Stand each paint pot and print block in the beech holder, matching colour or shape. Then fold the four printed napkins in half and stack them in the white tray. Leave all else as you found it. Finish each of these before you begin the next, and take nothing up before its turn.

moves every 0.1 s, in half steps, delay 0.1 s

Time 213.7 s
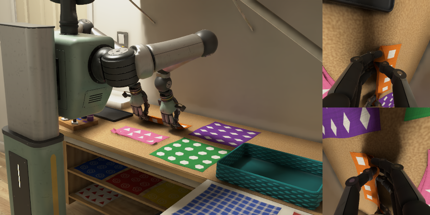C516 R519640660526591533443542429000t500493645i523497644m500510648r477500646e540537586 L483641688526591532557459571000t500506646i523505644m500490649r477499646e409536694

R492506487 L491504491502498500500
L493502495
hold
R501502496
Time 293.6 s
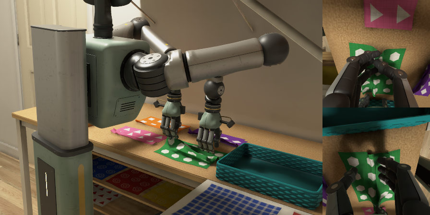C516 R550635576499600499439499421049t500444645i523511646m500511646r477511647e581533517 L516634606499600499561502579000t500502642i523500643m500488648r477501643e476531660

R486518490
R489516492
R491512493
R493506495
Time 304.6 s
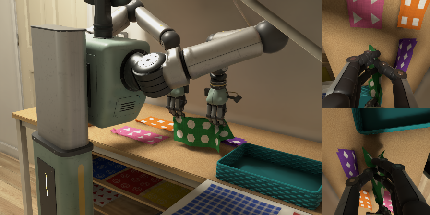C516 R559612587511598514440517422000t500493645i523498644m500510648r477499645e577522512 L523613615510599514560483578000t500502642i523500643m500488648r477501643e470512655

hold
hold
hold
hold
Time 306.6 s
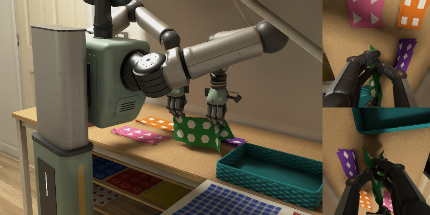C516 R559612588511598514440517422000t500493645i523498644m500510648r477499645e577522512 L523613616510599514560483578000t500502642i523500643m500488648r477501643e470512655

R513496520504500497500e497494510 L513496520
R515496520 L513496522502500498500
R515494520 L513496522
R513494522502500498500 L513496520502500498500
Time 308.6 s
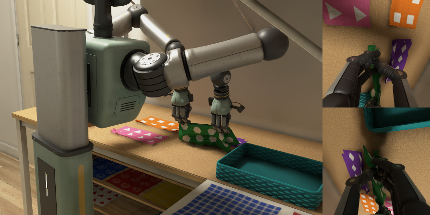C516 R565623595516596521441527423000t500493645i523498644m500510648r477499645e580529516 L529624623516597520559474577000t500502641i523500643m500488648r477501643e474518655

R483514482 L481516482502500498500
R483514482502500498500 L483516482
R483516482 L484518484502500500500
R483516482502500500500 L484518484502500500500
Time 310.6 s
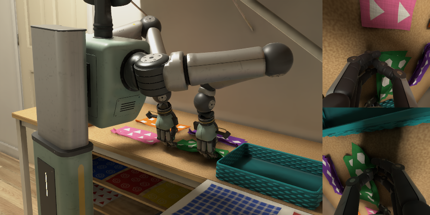C516 R551641576518595525442531425000t500494645i523498644m500510648r477499644e582539510 L515642604519595524558469575000t500500641i523501643m500489648r477501644e488529642

Li500496502r500496502
L498498498m500505498
R498498500500500498500
hold
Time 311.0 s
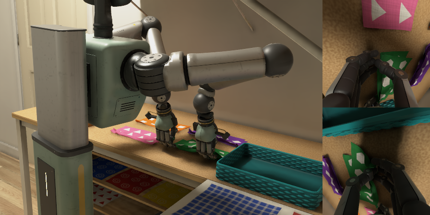C516 R551641576518595525442531425000t500494645i523498644m500510648r477499644e582540510 L514642604519595524558469575000t500505643i523496646m500491648r477497646e489529642

hold
R496498499t500515492 L496498501
R494496499t500506495i500507501m500494497r500505500 Lt500506502i500494501m500498500r500494501
R494496501498500500500t500490499i500517503m500508499r500519502 L494498501498500500500t500517502i500484501m500489500r500484501
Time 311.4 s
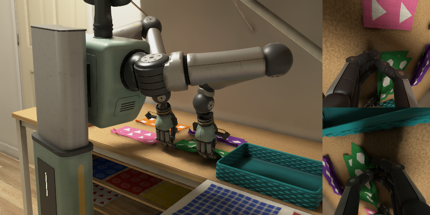C516 R551641576519595525442531425000t500494645i523498644m500510648r477499644e582539511 L514642604519595524558469575000t500506643i523496646m500491647r477497646e489529642

R494496503t500479500i500521503m500514499r500524502 L492498501t500520502i500479501m500481500r500483500
R492496503498500502500t500476501i500523502m500517500r500519502 L492498501498500502500t500519501i500482500r500485500
Rt500483501r500515501 L494498501r500487500
Rt500492500 Lm500496499
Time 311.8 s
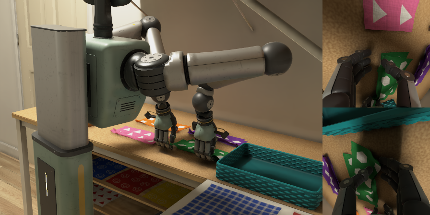C516 R550641576518595524442530424025t500479645i523519647m500521647r477519646e582539512 L513642604518596523558470576029t500523645i523477647m500476648r477481647e488529643

R496498501r500505500 L496498501t500503500r500495500
hold
L496498501
hold
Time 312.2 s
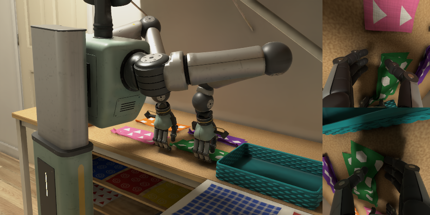C516 R549641576518596523442529424039t500471645i523527647m500528647r477528647e582539512 L513642604518596523558471576039t500529645i523472647m500472647r477472647e488529644

hold
R493496495496500503500t500499500i500501500m500501500r500501500 L495496495496500503500t500501500i500499500m500499500r500499500
R488492490493500505500t500495500i500505500m500505500r500505500 L490494489493500505500t500505500i500495500m500495500r500495500
R486488488489500508500t500493500i500507500m500506500r500506500 L486490488489500508500t500506500i500493500m500493500r500494500
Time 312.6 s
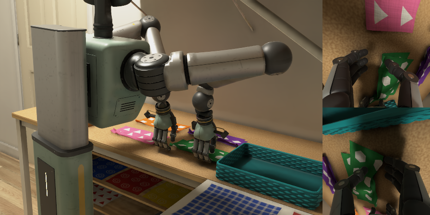C516 R549640575516596522441527424040t500470645i523528647m500528647r477528647e582538512 L512641603516596521559473576040t500530645i523472647m500472647r477472647e487529644

R486486488485500510500r500505500 L486486488486500512500r500495500
R489476492486500512500i500503500r500503500 L491476491486500512500i500497500m500497500
R496466499487500510500 L495466497487500510500t500502500
R503462504489502508500 L503462504489502508500
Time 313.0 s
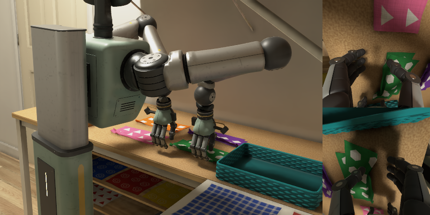C516 R546637573509599512440515422051t500465645i523534647m500534647r477534647e581535513 L510638601509599512560486578051t500535645i523466647m500466647r477466647e483528650

R507464507491502507500 L510464511491502507500
R516470512493504507500 L515472518493504507500
R520476513493504505500 L521476521495504505500
R520478513495504505500 L524478523494504503500
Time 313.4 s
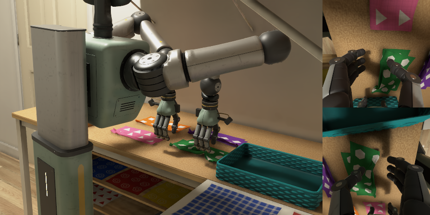C516 R549630575504600505437506422052t500464645i523534647m500534647r477534647e580530512 L513631604503600505563494578052t500536645i523466647m500466647r477466647e478525655

R520476515494506503500e495482507 L522476523494504503500e483486510
R518478514496506503500 L519478521496504503500
R514480510496504503500 L517482518496504503500
R511486506496502503500 L514486512498504502500
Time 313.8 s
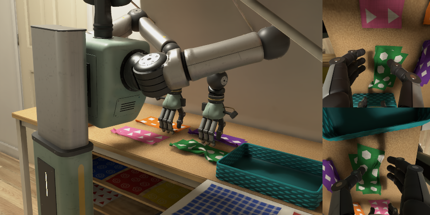C516 R554625578501600502434502424052t500464645i523534647m500534647r477534647e579527513 L518626608501600501565498576052t500536645i523466647m500466647r477466647e474522658

R507490507 L509490509498502502500
R503494504500502500500
hold
hold
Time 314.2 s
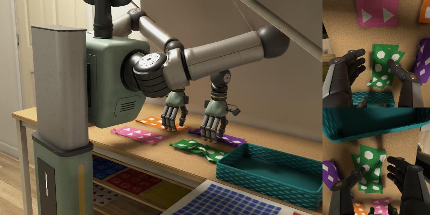C516 R556623579500600500433500425052t500464645i523534647m500534647r477534647e579526514 L520625610500600500566500575052t500536645i523466647m500466647r477466647e473521658

hold
L498498500
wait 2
R502504500500502500500t500501500i500499500m500499500r500499500 L507504507500504500500t500499500i500501500r500501500
R506512501498504500500t500505499i500497499m500497499r500497499 L518512514500508500500t500495499i500503500m500502500r500503500
R512520502498506500500t500502500i500499500m500498500r500499500 L527520520500510500500t500498500i500502500m500501500r500502500
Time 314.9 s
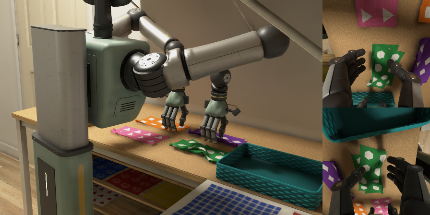C516 R556624579500600500433500426052t500464645i523534647m500534647r477534647e579527513 L521625611500600500567500574052t500536645i523466647m500466647r477466647e473521658

R515524504500508500500t500504500i500498500m500498500r500498500 L534524525498512500500t500497500i500502500m500502500r500502500
R517524504500510500500t500500501i500499500m500500501r500499500 L538524525498514500500t500501500
R514526502498510500500t500499500m500501500 L538526525500514500500
R514528502498510500500t500499500m500501500 L536530523500514500500t500501500
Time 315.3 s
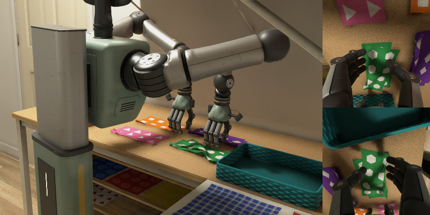C516 R559629579499600499429499430046t500468645i523532646m500532647r477532646e580530515 L528630616499600499573501568048t500533645i523468647m500467647r477468647e476525657

R512532500500508500500m500500499 L527534520500512500500
R506538501500506500500 L516538512500508500500
R500540500500504500500e504518516 L505538505500506500500e511520494
R498532500500502500500 L498530502
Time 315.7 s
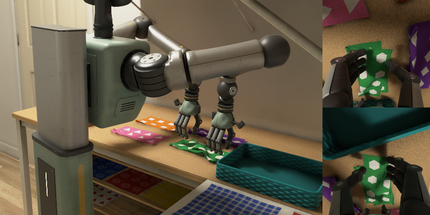C516 R562637580499600499424498434047t500467645i523532646m500532646r477532646e581535516 L535638620498600499579502561048t500534645i523468647m500468647r477469647e480530655

R498520500 L498520500500502498500
R498508498m500500501
hold
hold
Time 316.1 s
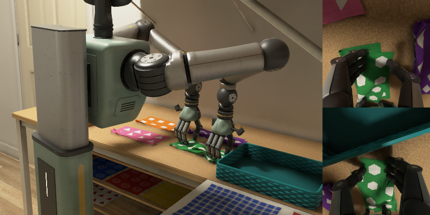C516 R563642580498600499424498435048t500467645i523532646m500532646r477532646e581537518 L535643620498600499581502559048t500534645i523468647m500468647r477469647e481533655

R496498501 L498500500
L498500500
hold
R496498501
hold
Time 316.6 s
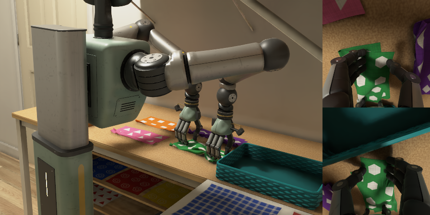C516 R562642580498600499424498435048t500467645i523532646m500532647r477532646e581537518 L535643620499600499580502559048t500534645i523468647m500468647r477469647e481533655

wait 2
R498500500 L498500500
R498504500 L498502500
R498504500 L496504501
R498504500 L496504501
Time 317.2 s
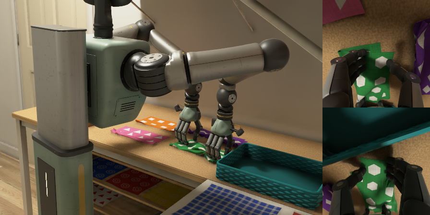C516 R562643580498600499424498435048t500467645i523532646m500532647r477532646e581537518 L535644620499600499580502559048t500534645i523468647m500468647r477469647e481533655

L498504500
R498502498
Lr500499500
R498500500
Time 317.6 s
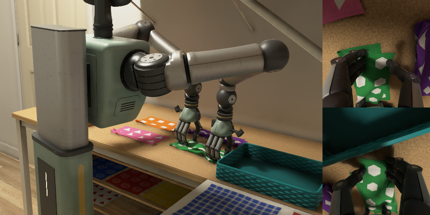C516 R562643580499600499424498435048t500467645i523532646m500532647r477532646e582537518 L535644620499600499580502559048t500533645i523468647m500468647r477469647e482533655

hold
Rm500500499 Lm500501500
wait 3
L498502498498502502500
hold
L498502498498500502500
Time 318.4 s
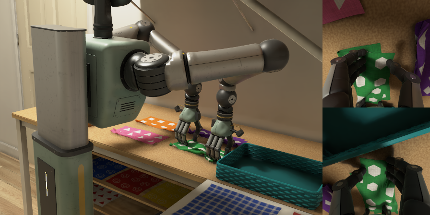C516 R562643580499600499424498435048t500467645i523532646m500532646r477532646e582538518 L535644620498600499581502559048t500533645i523468647m500468647r477468647e482534654

hold
Lt500500501
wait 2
R496500499t500503500i500497500m500497500r500497500 L495502497t500497500i500504500m500504500r500504500
R493500497t500507500i500494500m500494500r500494500 L493502497t500494500i500507500m500507500r500507500
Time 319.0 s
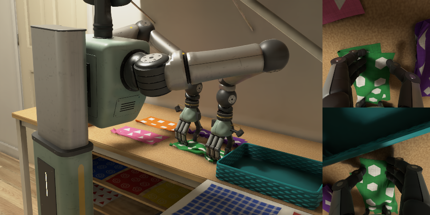C516 R562643580499600499424498435048t500467645i523532646m500532646r477532646e582538518 L535644620498600498580503559047t500533645i523468647m500468647r477468647e482534654

R491500495t500511500i500491500m500491500r500490500 L491502495t500490500i500510500m500510500r500510500
R491500495t500512500i500489501m500489501r500489501 L489502494t500499500i500503500m500503500r500504500
R491502493t500505499i500498500m500499500r500498500 L489502494t500493498i500503499m500502499r500503499
R491502493t500511497i500495499m500495499r500496499 L489502495t500487497i500505499m500505499r500505499
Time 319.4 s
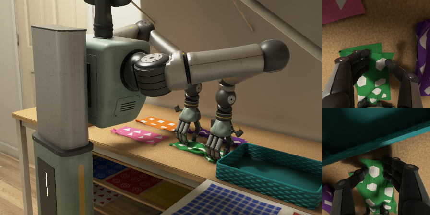C516 R562643580499600499424499435033t500473645i523523647m500524646r477523647e582538518 L535644620498600498581503559036t500530645i523476647m500476647r477476647e482533655

R491502495t500515495i500493498m500493498r500493498 L491502495t500483495i500507498m500507498r500506498
R493500495 L491502495t500487497
R493498495i500495499m500495499 L492500497t500491498i500505499m500505499r500505499
R493498497t500505499i500496499m500496499r500496499 L493498497t500494499i500504500m500504500r500505500
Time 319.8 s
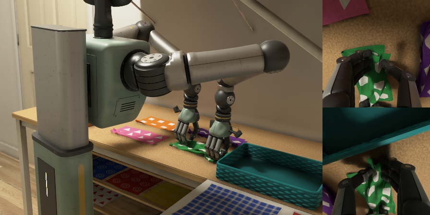C516 R560644578498600499424498435014t500485642i523517645m500517645r477517645e582538517 L533645619497600498581504559018t500518642i523482645m500482645r477481645e481534655

Ri500497500m500497500r500497500 Lt500495499i500504500m500504500
Rt500499501i500499500m500499500r500499500 Lt500496500i500504500m500504500r500504500
Rt500497502i500500501m500500501r500500501
Rt500496503i500501501m500501501r500501501 Lt500501501
